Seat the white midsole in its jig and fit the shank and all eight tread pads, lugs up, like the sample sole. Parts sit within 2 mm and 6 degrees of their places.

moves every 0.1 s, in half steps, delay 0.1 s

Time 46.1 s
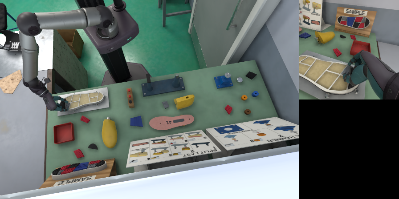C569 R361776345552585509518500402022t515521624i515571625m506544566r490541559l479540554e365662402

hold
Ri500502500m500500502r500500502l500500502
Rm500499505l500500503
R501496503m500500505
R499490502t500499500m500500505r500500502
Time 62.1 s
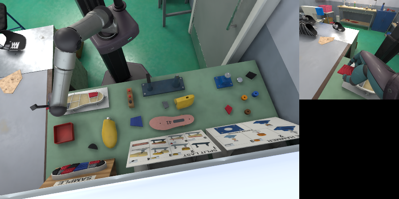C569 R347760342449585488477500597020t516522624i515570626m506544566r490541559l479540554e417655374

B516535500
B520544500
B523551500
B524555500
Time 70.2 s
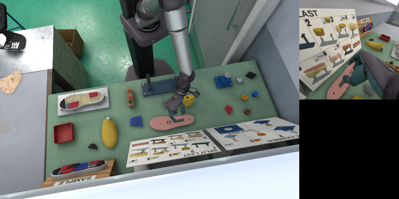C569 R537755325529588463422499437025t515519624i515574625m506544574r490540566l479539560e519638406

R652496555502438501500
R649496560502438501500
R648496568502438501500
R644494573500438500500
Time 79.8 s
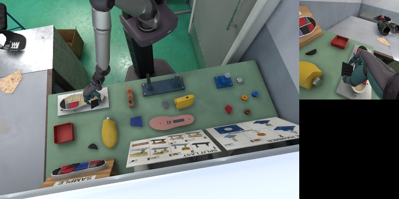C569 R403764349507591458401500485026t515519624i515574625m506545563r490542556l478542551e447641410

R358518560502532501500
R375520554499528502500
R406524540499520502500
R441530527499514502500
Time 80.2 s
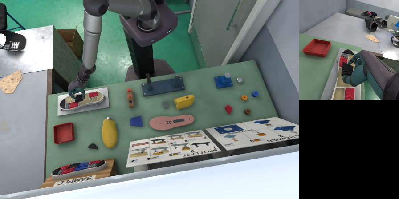C569 R378768358499591458400500503026t515519624i515574625m506545563r490542556l478542551e440647410

R472526513
hold
hold
hold
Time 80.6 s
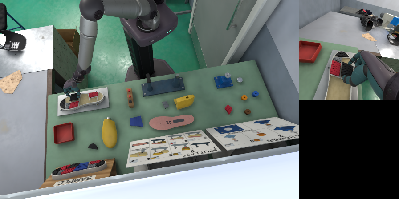C569 R372772360497591458400500508026t515519624i515574625m506545563r490542556l478542551e437650409

hold
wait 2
R506500502
hold
hold
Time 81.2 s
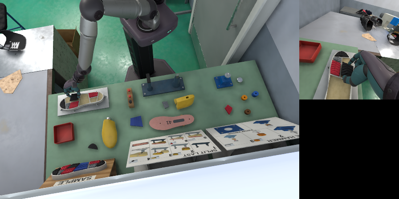C569 R373772360496591458400500508026t515519624i515574625m506545563r490542556l478542551e437650409

hold
R502506501
R502514501499500497500
R502518501
R501514503
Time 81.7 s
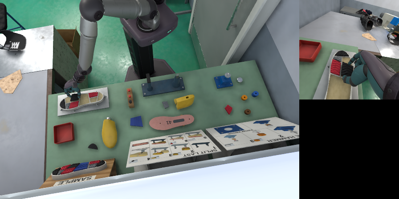C569 R373774360497591458400500507026t515519624i515574625m506545563r490542556l478542551e436651409

R501510503
R501506503
R502504501
hold
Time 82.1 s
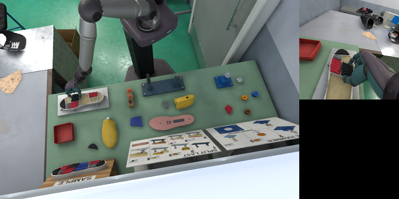C569 R373775360497591458400501508026t515518624i515574625m506545563r490542556l478542551e435652409

hold
R502502501500500500500t501506499i501495499
Rt500501500i500500501
Rt500498500i500502500
R502500501t500497500i500503500
hold
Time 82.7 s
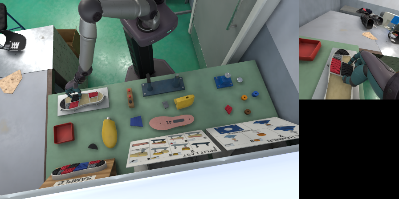C569 R373776360497591458400500508029t515517624i515576625m506545563r490542556l478542551e435653409

hold
R502496501
R502488501
R504474501
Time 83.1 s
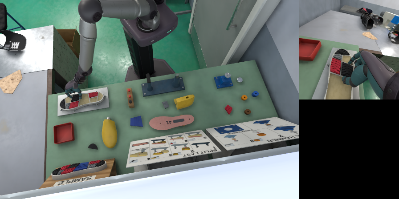C569 R373775360497591458400501508031t515515624i515577625m506545563r490542556l478542551e435652409

R504458501499498502500m500499503r500499502l500499501
R522454498494490500500i500501500m500500506r500497503l501497503e495464547
R554464488485476501500m500500506r500499506l500498505e458472591
R584476480475460499500m500500506e425490626
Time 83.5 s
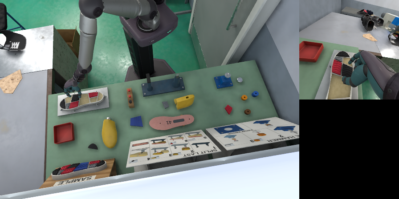C569 R377769359500589455400501502031t515515624i515578625m506544568r490540559l479539554e435647415

R607480471467448498500m500499505r500500504e416510633
R622482464462442494500m500499504r500500502l500501503e423524621
R630482461463438490500m500500503r500500502e434534597
R638484462468436488500r500500502l501500502e454530566
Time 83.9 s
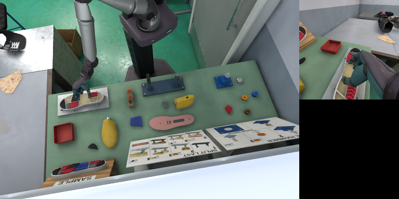C569 R397766354518579442404500471031t515515624i515578625m506543573r490540563l478540558e422650434

R644484464478434490500r500500502e475518531
R651486467486432493500r500500502l500500501e496506499
R655486468491430495500l500500501e515494471
R657488473495430496500e530484449
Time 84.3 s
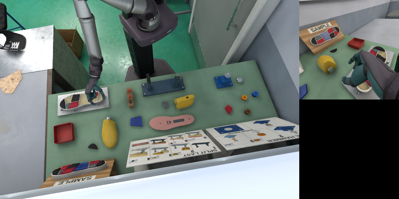C569 R422763348544572446423500436031t515515624i515578625m506544574r490540566l478540559e421651436

R659490480498432495500e546478428
R661490485500434496500e557476417
R662494490500434496500e549486425
R660494494499434497500
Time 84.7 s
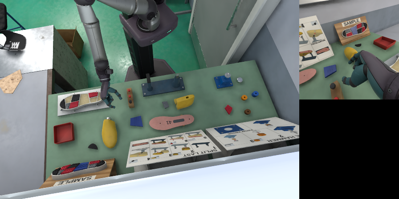C569 R450761345563570467453500412031t515515624i515578625m506544574r490540566l478540559e429647423

R659496497500436500500
R659500502502438507500
R659510504503440516500
R658528506502440522500e550508435
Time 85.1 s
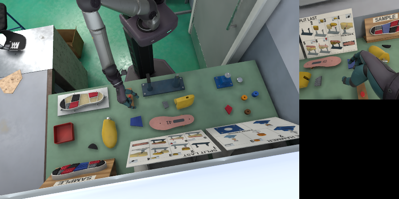C569 R478762346568573492489500401031t515515624i515578625m506544574r490540566l478540559e437647414

R653548508499444525500
R640558509497450525500
R622556511496456522500
R593548509497466518500
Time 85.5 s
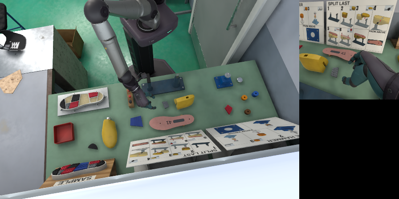C569 R502771348556582512520500402031t515515624i515578625m506544574r490540566l478540559e444651401

R561540508498478512500
R532528506498488506500
hold
hold
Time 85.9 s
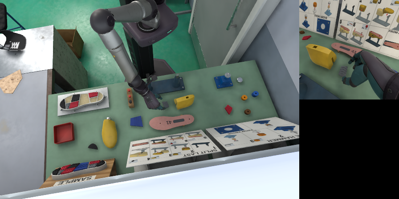C569 R509777349551585516530500405031t515515624i515578625m506544574r490540566l478540559e448656396

R501500503
hold
hold
R510516502t500495500i500506500
R521532501e495534479
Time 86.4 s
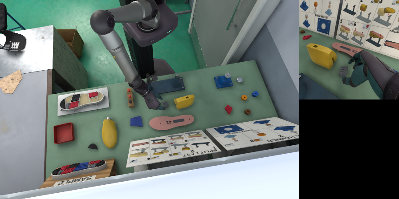C569 R510778349551585516530500405033t515514624i515579625m506544574r490540566l478540559e448656395

R525538503
R519532505
R511520504
hold
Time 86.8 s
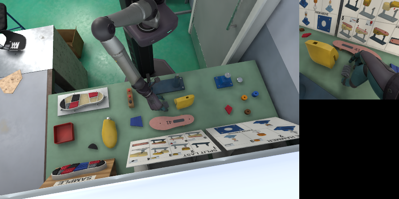C569 R514784350551585516530500405039t515510624i515584625m506544574r490540566l478540559e448662391

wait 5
R500498504
hold
hold
hold
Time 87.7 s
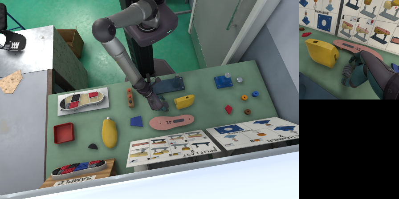C569 R514784350551585516530500405039t515510624i515584625m506544574r490540566l478540559e448662391

Rt500507500i500493500
Rt500513500i500487500
Rt500513500i500487500
Rt500501500i500499500
R499500502t500504499i501496499m500500499r500500499l501500499
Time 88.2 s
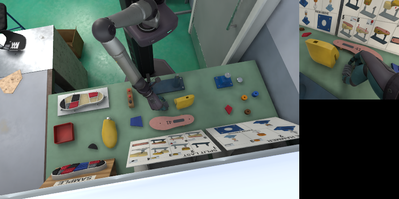C569 R514784350551585516530500405026t516518624i515575625m506544574r490540566l478540559e448662391

Rt500508499i501492499m500500497r500500497l501500497
R499496502t500511498i501489498
R496478500t500511499m500500497r500500497
R486458497501504498500t500512498i500489498m500500497r500500497l500500498
R452446484501518492500i501489498m500500497l500500498
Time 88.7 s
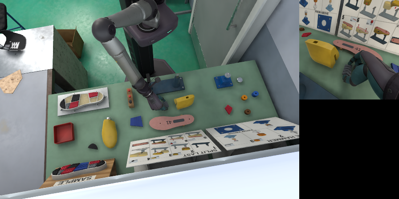C569 R513781349551585516530500405023t515520624i515573625m506544570r490540562l479540556e447660393

R414446472504532484500t501510498i501491499m500500497r500500497l500500498
R377444463504544478500t501506499i501495500m500500497r500500497l500501498
R358444458503552474500t500504500i500496500m500500497r500501498l500501498e440480569
R346446460499558474500i500495499e441482572
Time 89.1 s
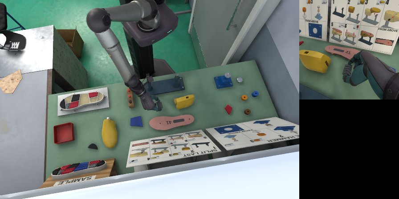C569 R499772344560579507511500401024t515521624i515574625m507544567r490540559l479540554e440655403

R341452464498562476500r499502500e446486570
R338462472497566484500m500500501l500500501e460484562
R337476480498568493500t501507499i501494500m500500501e472484552
R336486492499572497500t501506499i501495500
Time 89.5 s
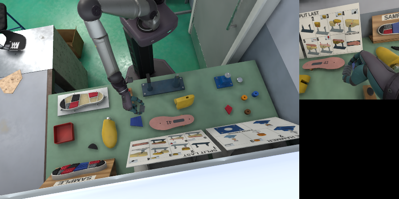C569 R471765336568571482474500403024t515519625i515573625m507544566r490542559l478541553e432652414

R337494508500574500500t501507498i501494499
R342500524500576500500t501508498i501492498m500500499r500500499l500500499
R347502539501576503500t500509498i501491498m500501498r500501498l500501498
R354506554504574506500t500510498i501490498m500500497
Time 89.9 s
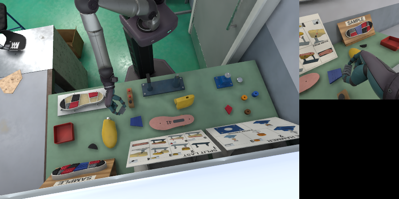C569 R443763336555570455436501423024t516520624i515573625m507544566r490542559l478541553e432648418

R362510566509574510500t500511498i501489498m500501498r500501498
R370514575517572513500m500500498l501500499
R379516579525568514500
R394518573528562510500t501511498m500500499r500500499
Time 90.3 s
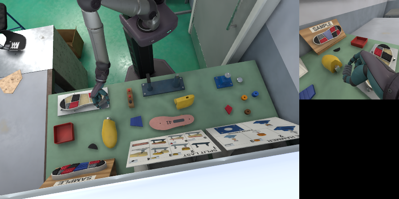C569 R418766347528575441409501458024t515520624i515573625m507545563r490543557l478542551e438644415

R414522564525552507500
R443528543519536505500
R469532525511520504500
R488524510
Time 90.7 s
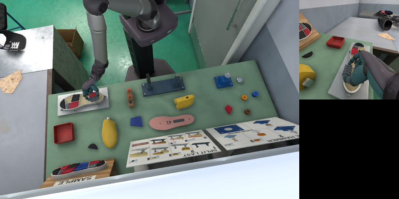C569 R402770356509584446401501485024t515520624i515573625m507545563r490543556l478542551e444645408

Rt501507499i501493499
R501502503502502501500t501504500i500496500m500500501
R503500503m500500502r500500502l500499502
Rm500499503r500499502
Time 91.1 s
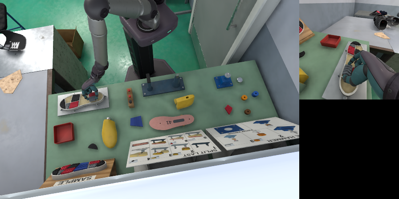C569 R401772357507585447401500487024t515520624i515574625m507545563r490543556l478542551e444646407

Rm500499503r500499502
hold
hold
R502498501
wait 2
R503506499497498501500
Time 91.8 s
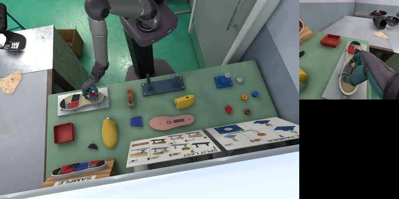C569 R402772357507585448401500487024t516520624i515574626m507544566r490542559l478541553e444646406

R505512498497498503500
R504514500497498503500
R503512499
R500508500
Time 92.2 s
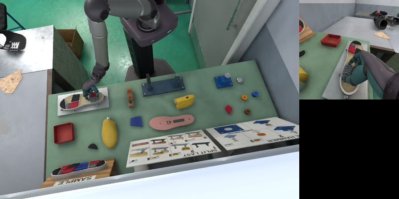C569 R402774357506584446401499486024t516520624i515574626m507544566r490542559l478541553e443649405

R501508503
hold
hold
R502500501
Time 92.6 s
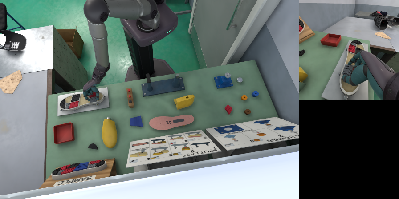C569 R402776357506584446401499486024t516520624i515574626m507544566r490542559l478541553e442649405

hold
Rt499505499i501494499r500500501l501500501
Ri501493499
Rt500503500i501497500r500501500
Rt501500500i499500500r500500499l500500499
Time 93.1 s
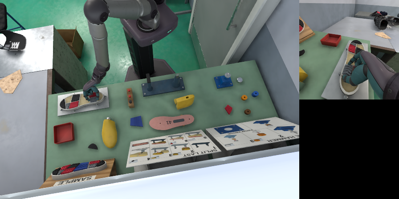C569 R402776357506584446401499486024t515520624i515574625m507544566r490542559l479541554e442650405

R502498501t500498500i499502500
Rt500497500i500503500
hold
hold
